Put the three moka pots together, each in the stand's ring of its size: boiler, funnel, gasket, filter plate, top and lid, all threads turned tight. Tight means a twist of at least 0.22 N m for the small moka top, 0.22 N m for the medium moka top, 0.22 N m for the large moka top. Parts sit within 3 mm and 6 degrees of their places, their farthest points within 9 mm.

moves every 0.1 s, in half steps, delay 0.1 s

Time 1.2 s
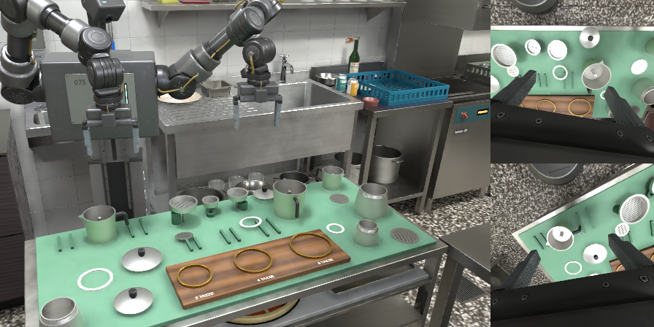C524 R414620528500600500598500521110e356525555 L512611561500600500598500521110e514531624

hold
R500494500 L500494500
R500482500e500482500 L500482500e500482500
R500464500e500464500 L500464500e500464500
R499448502e500450500 L497448501e500450500
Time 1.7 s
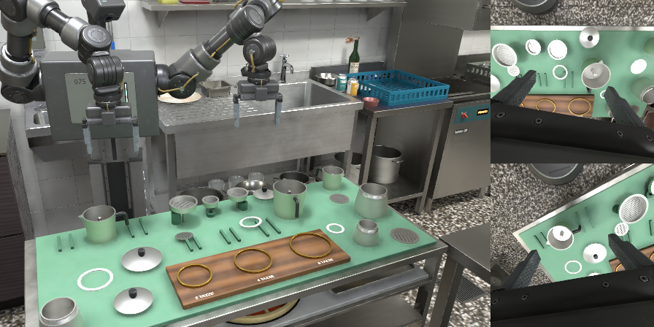C524 R414617528500600500598500521110e356521556 L512607561500600500598500521110e514528624

R499442502e498448503 L497440501e497446501
R499444502e498448503 L499442502e497448501
R500450500e499450502 L500448500e497450501
R498456499e500454500 L500456500e500454500
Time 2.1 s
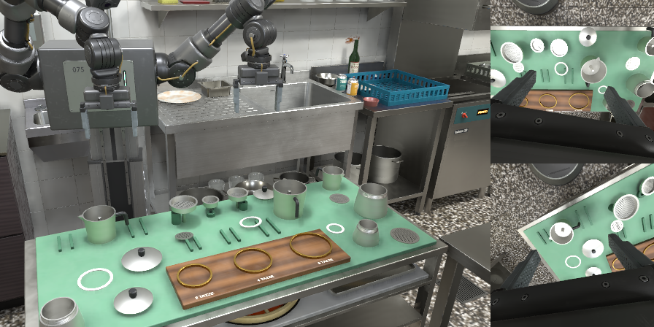C524 R414606528500600500598500521110e356512556 L511596562500600500598500521110e514518624

R501458498e501456498 L501460498e503456499
R500470500e503462495 L500472500e505464499
Le505482499
hold
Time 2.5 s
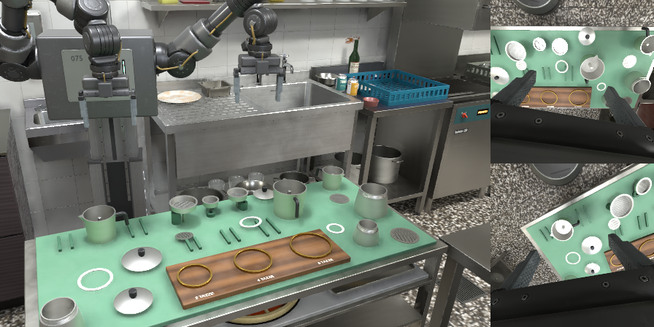C524 R414600528500600500598500521110e356504555 L511591562500600500598500521110e514511624

hold
hold
hold
hold
B500500503
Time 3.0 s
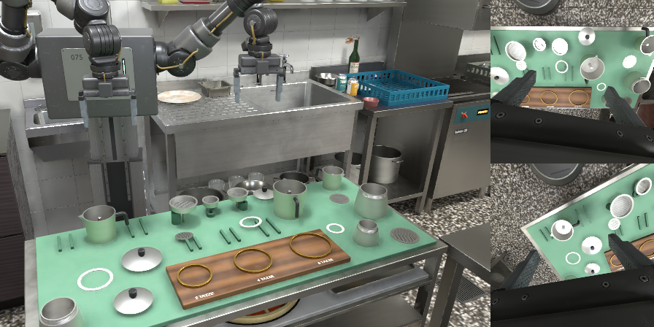C524 R414600528500600500598500521110e356505556 L512591561500600500598500521110e514511624

B500500509
B500500518
B500500526
B500500534
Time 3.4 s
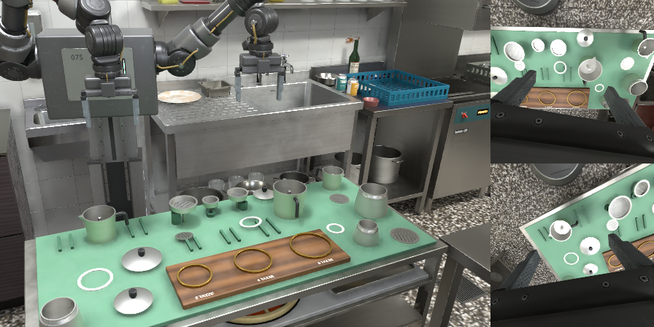C524 R417600529500600500597500524110e360505555 L514591566500600500597500524110e515511630

L502500504 B500500541
B500500548
R502500501 L501498503 B500500555
B500500561
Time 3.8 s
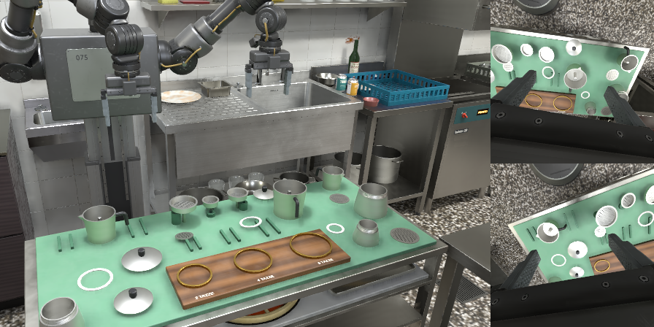C524 R431600535500600500593500536110e371505553 L522591583500600500593500536110e514511649

B500500567
R501498503 B500500572
L498500503 B500500577
B500500580
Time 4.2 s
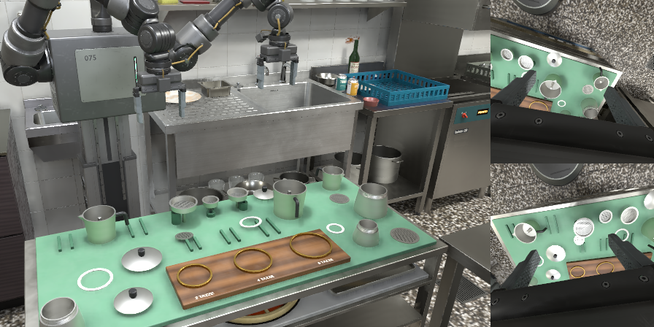C524 R450600548500600500584500554110e388505553 L530591613500600500584500554110e509511677

B500500582
B500500584
L500498500 B500500587
B500500587
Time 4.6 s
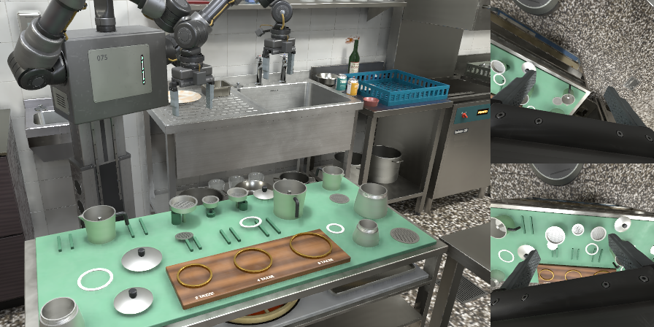C524 R469600567500600500569500572110e408505558 L531591650500600500569500572110e495511707

B500500587
B500500587
B500500585
B500500583
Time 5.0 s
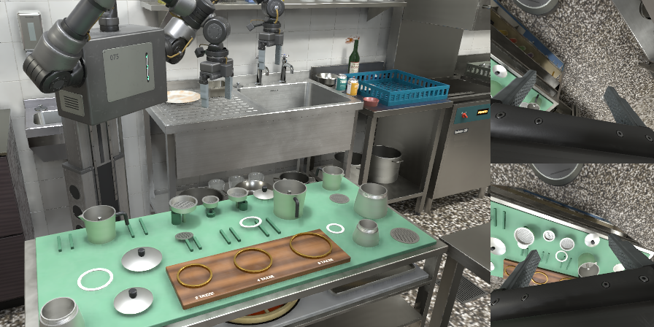C524 R484600592500600500549500587110e427505568 L523591688500600500549500587110e475511734

B500500581
B500500575
B500500571
B500500565
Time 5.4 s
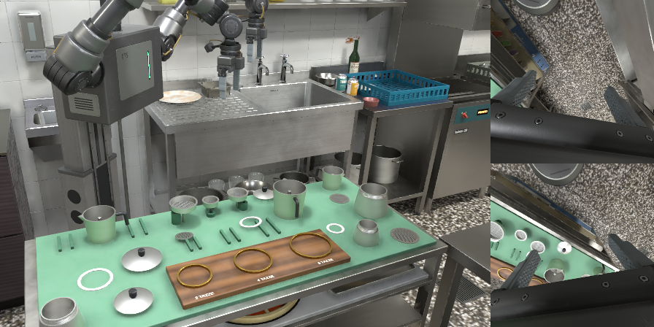C524 R491600617500600500528500596110e440505581 L507591719500600500528500596110e451511753

B500500561
R499500497 B500500554
L499500497 B500500546
L500500496 B500500539
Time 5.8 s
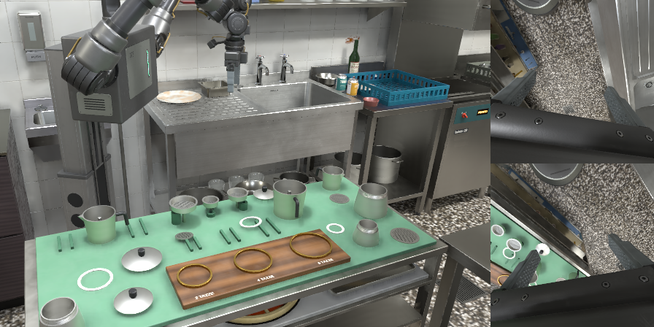C524 R492600637500600500511500599110e449505591 L491591740500600500511500599110e431511763

B500500532
R500500496 L502498497 B500500524
B500500516
R500500496 L502498497 B500500508
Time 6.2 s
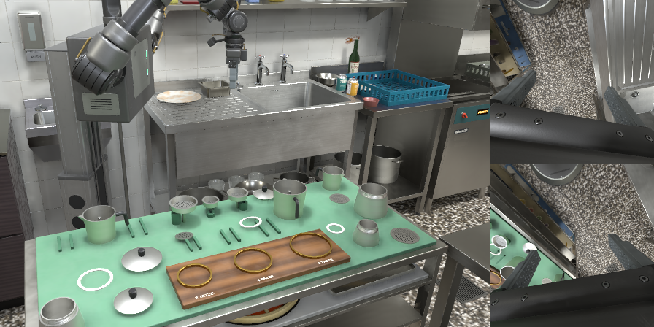C524 R492600646500600500503500600110e452505597 L482591749500600500503500600110e422511766

B504500502
L502500497 B514500499
B528500499
B541500500
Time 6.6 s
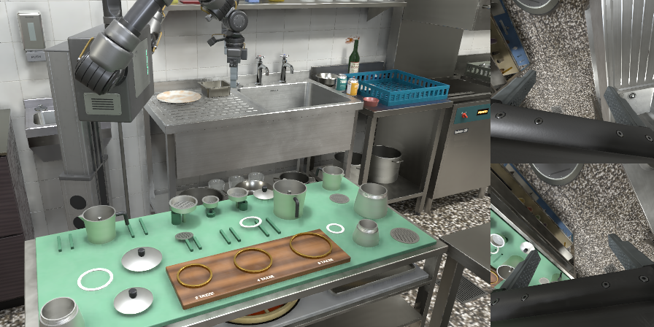C524 R494600647501600500502500600110e457505597 L484590749501600500502500600110e427511766

B551500500
B560500500
B565500500
B566500500
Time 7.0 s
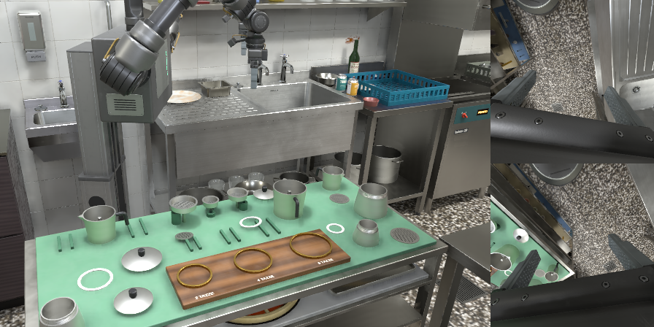C524 R517600646500600500502500600110e481505596 L507591749500600500502500600110e450511766

B564500500
B561500500
B554500500
B545500500
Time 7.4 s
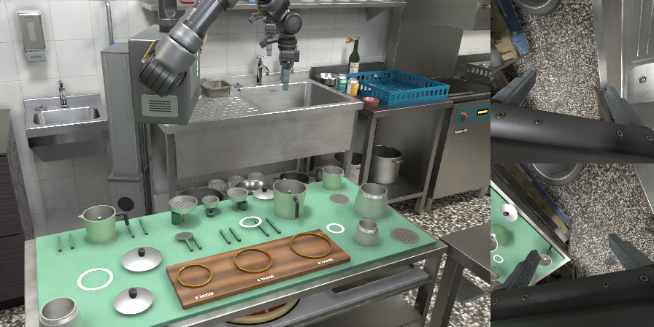C524 R544600646500600500502500600110e506505596 L534591748500600500502500600110e476511765

B533500500
B521500500
B508500499
B501500492
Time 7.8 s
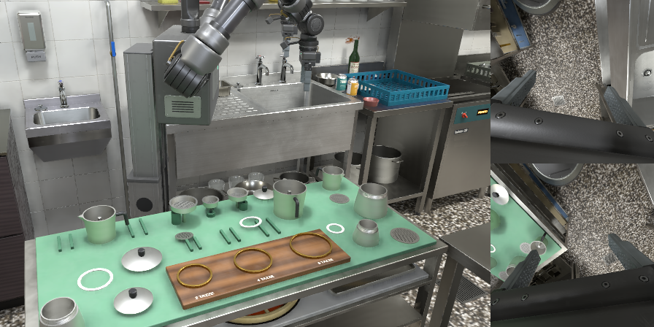C524 R557601646499600500502500600110e516505595 L547591748500600500502500600110e486511765

B499500481
B499500467
R506502494 L508500495 B500500456
B500500446
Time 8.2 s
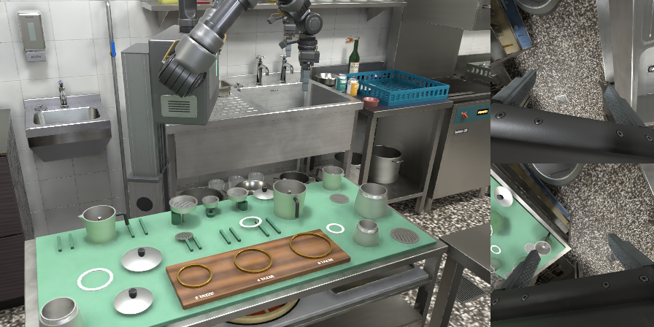C524 R555600639500600500508500600110e512505590 L552590742500600500508500600110e496511761

L506500494 B501500436
B500500430
B500500423
R497498498 L497498498 B499500421
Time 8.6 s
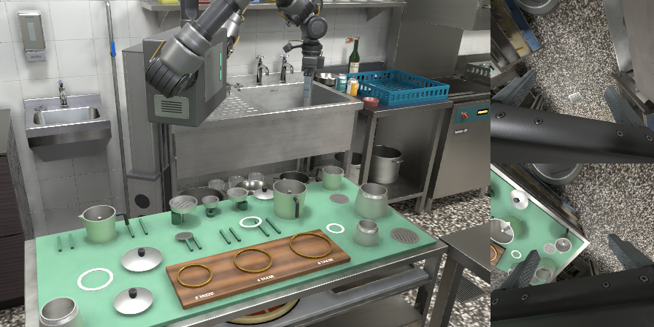C524 R555600617500600500527500596110e502505576 L571591718500600500527500596110e520511748

B500500419
B500500419
B500500422
B500500426
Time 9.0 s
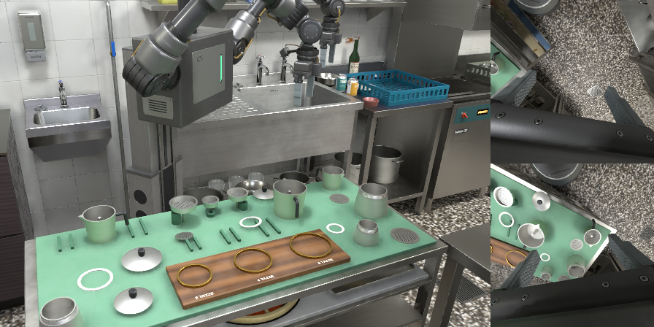C524 R548600591500600500548500588110e487504564 L587591686500600500548500588110e544511727

B500500433
B500500440
B500500451
R501500503 B500500460
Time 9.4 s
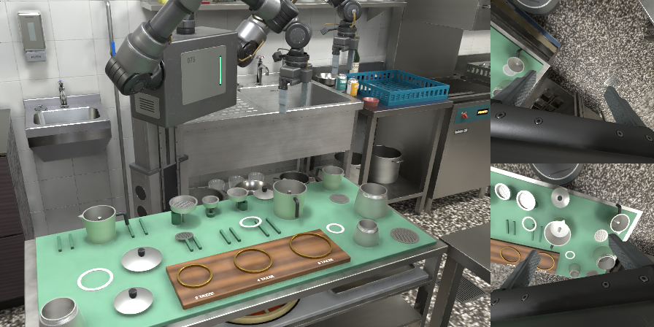C524 R537600572500600500564500577110e473504557 L593591658500600500564500577110e558511707

L501500503 B500500473
L500500504 B500500485
R500500504 L499500506
hold
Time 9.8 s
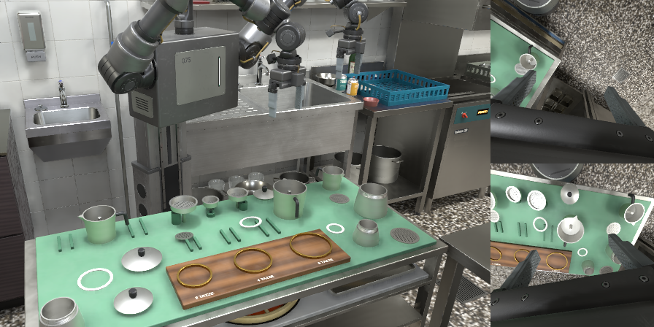C524 R533600565500600500569500572110e469505556 L595591648500600500569500572110e562511701

hold
hold
R501500498
hold
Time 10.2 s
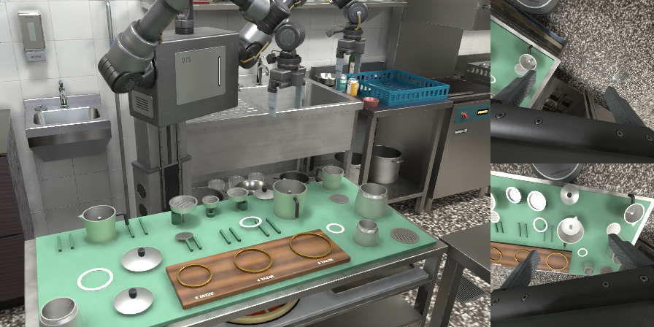C524 R533600566500600500569500572110e470505556 L595591649500600500569500572110e562511702

hold
hold
hold
L501500503
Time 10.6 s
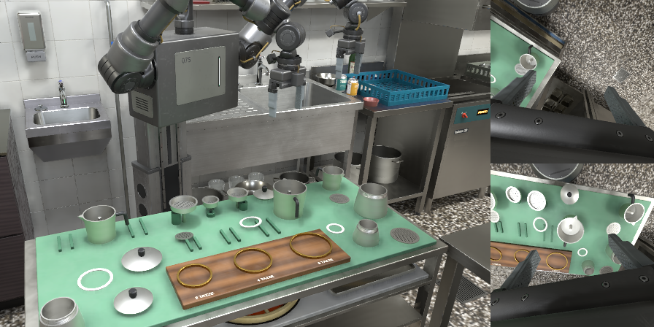C524 R533600566500600500569500572110e470505556 L595591648500600500569500572110e562511702

L501500505
L502500513497498501500
L503500523
L505502531496498500500e490508533
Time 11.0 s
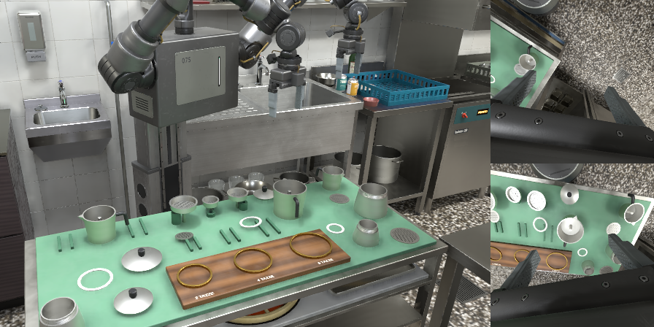C524 R533600566500600500569500572110e470505556 L595591650500600499568501573110e561512704

L505504538493498500500e488510540
L503506541492498502500e486516547
L502510548492498502500e487524553
L501516549492500502500e487530557
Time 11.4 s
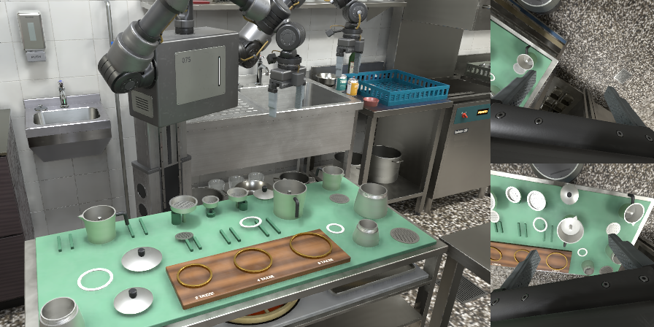C524 R533600566500600500569500572110e470505556 L596592657499600494568505574110e559515713

L500522551489500503500e487534562
L495528551486500504500e486540564
L492536549485502505500e486550566
L488542544484506507500e488558563
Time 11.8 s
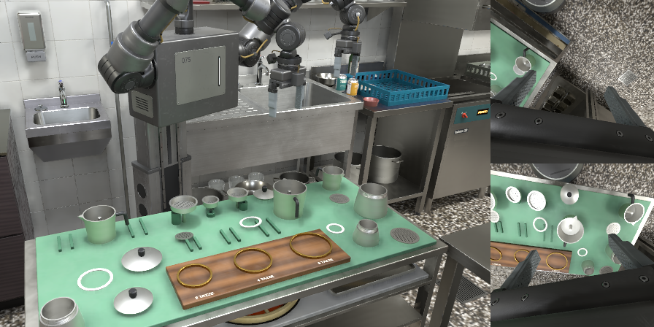C524 R533600566500600500569500572110e470505556 L596596667497599486567512573110e556523726

L486550536483508509500e492566560
L483554525482510508500
L477562515481514509500
L474566501479518508500e505584543
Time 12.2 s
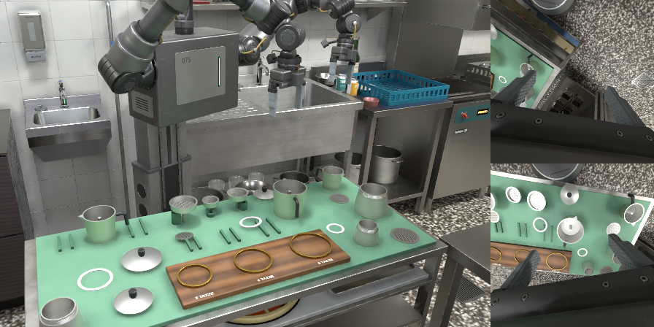C524 R533600566500600500569500572110e470505556 L593606674491596475570524567110e555537737

L470568487479522508500e513590533
L467566473477526507500e519596523
L465566461477530507500e524592510
L462564447478536506500e533594499
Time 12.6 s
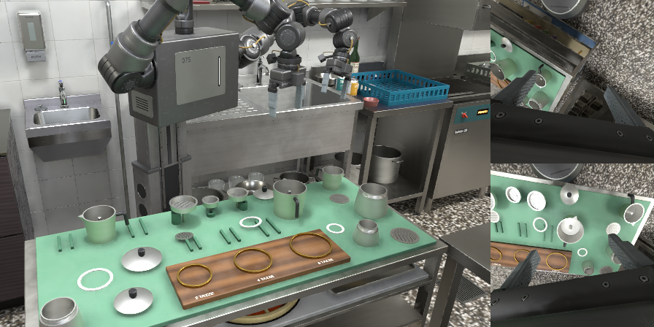C524 R533600566500600500569500572110e470505556 L587619671480591462578538550110e558555742

L461558437479538504500e540590484
L458550429480542502500e546580474
L457544423481544500500e550568460
L456534421480548498500
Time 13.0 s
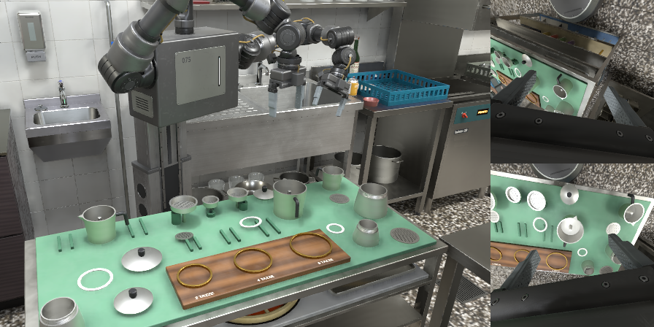C524 R533600566500600500569500572110e470505556 L579630658467584457587545522110e567571738

L456526421482550494500e553550446
L457520423483552493500e553536438
L459514427486552489500e554518432
L464508435489552487500e551504426
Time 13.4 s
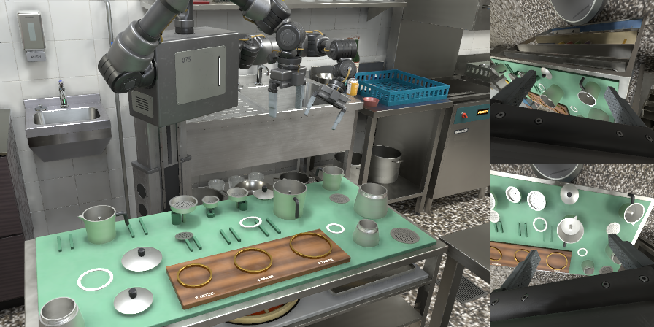C524 R533600566500600500569500572110e470505556 L571636643456581461590542486110e577578725

L466504443493552484500e549490422
L473500451494550483500e540478424
L480498460495548481500e536470428
L487494467499546478500e532458426
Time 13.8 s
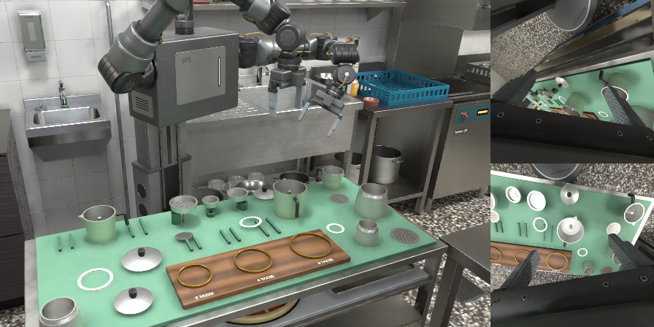C524 R533600566500600500569500572110e470505556 L565636632453584472583531454110e585575711

L494492471500544477500e526452425
L506490474502540473500e521444429
L516490477502536473500e514442436
L524486479505534473500e510434436
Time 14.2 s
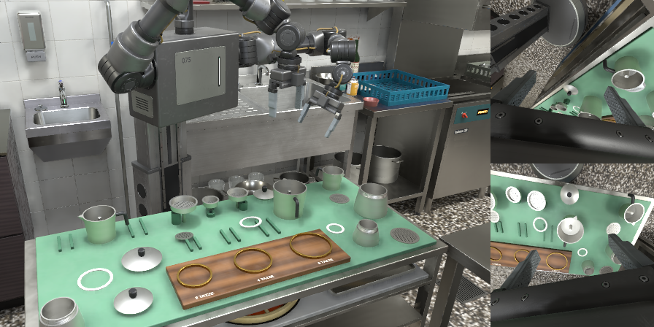C524 R533600566500600500569500572110e470505556 L565635627461591485570519432110e590565697

L529484482506530471500e505436440
L534482483504526470500e498432445
L534480485504522470500e494436455
L535478488505518473500e491440460
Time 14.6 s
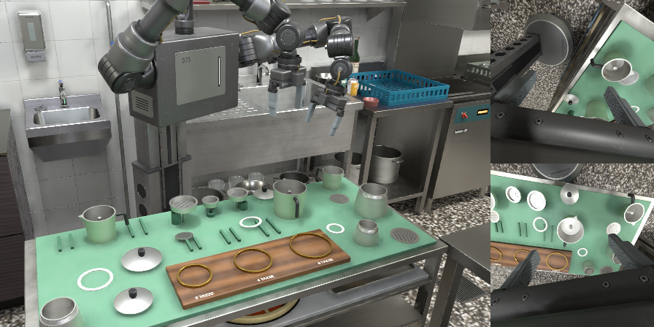C524 R533600566500600500569500572110e470505556 L571632623477597494558508419110e590552687

L534478490505516475500e491450464
L533480492503514479500e488454470
L527480493504512481500e488458477
L521484496502508485500e490468482
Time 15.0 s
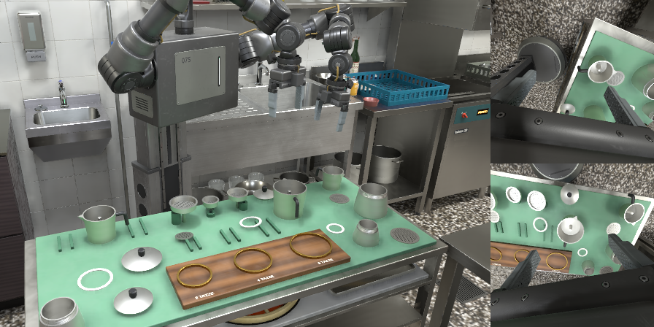C524 R533600566500600500569500572110e470505556 L577628621493600498550502413110e588543681

L515488498503506488500e492476486
L510492499
hold
hold
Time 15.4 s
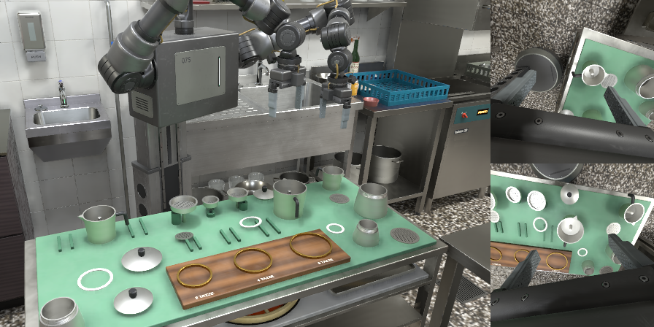C524 R533600566500600500569500572110e470505556 L580626621500600500547500412110e587540679

hold
R497500498500506500473
R492500493500512500500
R482504480500518500500
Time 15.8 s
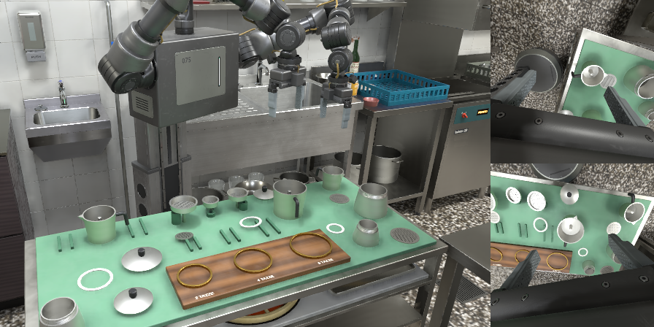C524 R532600566500600500572500570110e469505555 L581626621499600500547500412110e587540679

R469506466500522500500
R452510444500526500500
R436512427500528500500
R428516418500532500500
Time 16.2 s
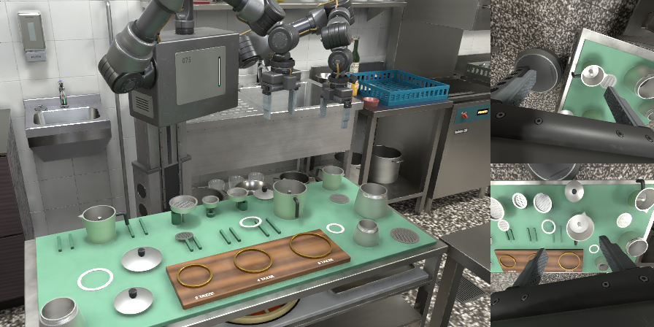C524 R524602556500600500582500557083e464503547 L581626621499600500547500412110e587540679

R425516414500536500500e445502416
R425518414500540500500e442514401
R424518416500542500500e440524397
R426518417499542502500e438532401
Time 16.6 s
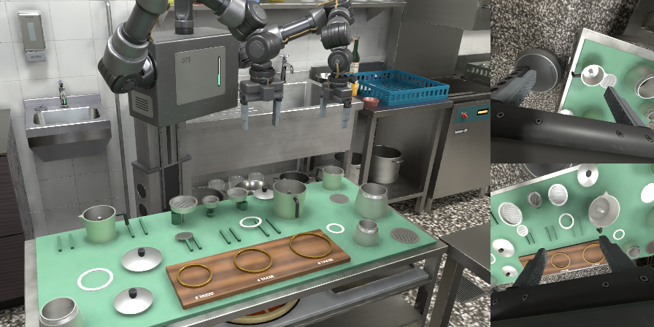C524 R510605540501600500594499535083e452505529 L580626621499600500547500412110e587540679

R427520415499542502500e434540403
R426520417500542500500e430544410
R426522417500542500500e427548415
R426522417499542502500e425546426
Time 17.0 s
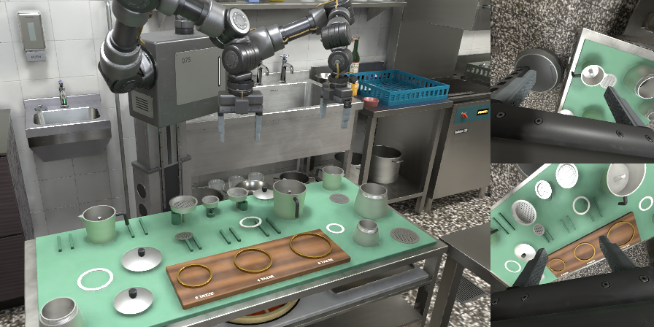C524 R496609524501600500600499507083e438513511 L580626621499600500547500412110e587540679

R426524417499542502500e425554430
R426526417499542502500e424548441
R428526418500542500500e422544451
R430528419500542500500e424550455
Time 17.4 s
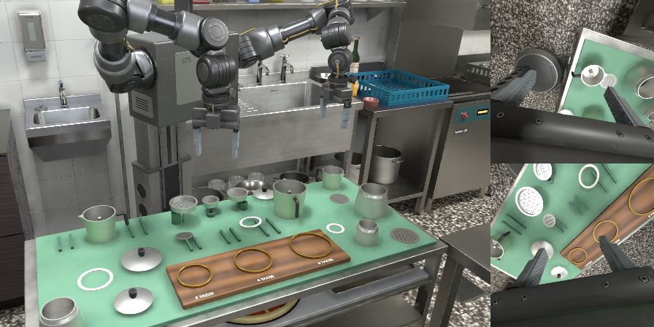C524 R482614507500600500598500478083e423523499 L580626621499600500547500412110e587540679

R428530418499542502500e422552459
R430530419499542502500
R428532418499542502500
R429534420498542499500
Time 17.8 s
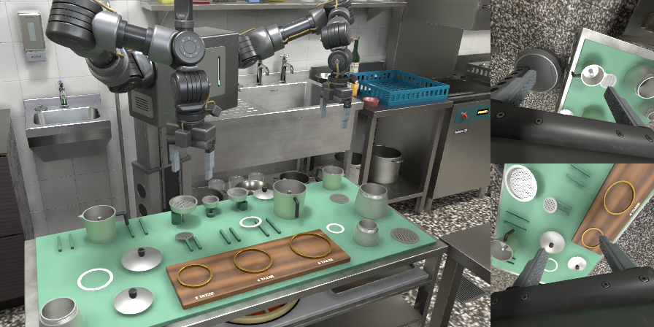C524 R468620491500600501588500452083e409532492 L580626621499600500547500412110e587540679

R429536420498542499500
R429536420500542500500
R431536420499542502500e451532492
R430538419499542502500e455532494
